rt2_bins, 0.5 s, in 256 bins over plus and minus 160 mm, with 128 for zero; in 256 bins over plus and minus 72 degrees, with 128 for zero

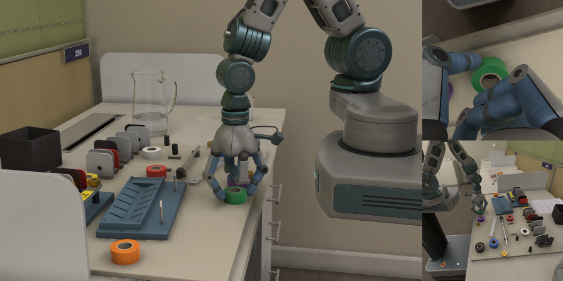R 354 -26 37, -1 0 -100, 84 54 0, 47, tips 0 -33 157, -18 0 123, 0 33 158, 22 0 94. Base. Camera 138 1038 480, 24 -93 -29, -97 -24 -1

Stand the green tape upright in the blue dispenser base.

0 167 163 166 148 133 117 204 128 128 128 128 128 128 128 128 128 128 128 128 128 128 128
